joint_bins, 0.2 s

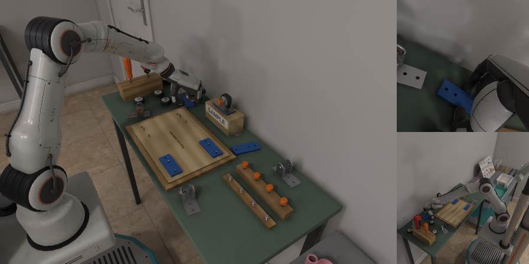R joints -33 28 94 -57 48 67, 671 297 -3, 1 0 -100, 96 -28 1, 19, tips 24 39 154, 24 97 155, 9 62 105, -14 58 93, -30 56 84. Torso joints 356. Base. Camera 185 -621 665, 39 68 -62, 85 -52 -3

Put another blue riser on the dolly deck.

128 127 128 128 128 127 5 129 134 126 129 123 125 128 128 126 128 128 127 128 128 127 128 128 128 128
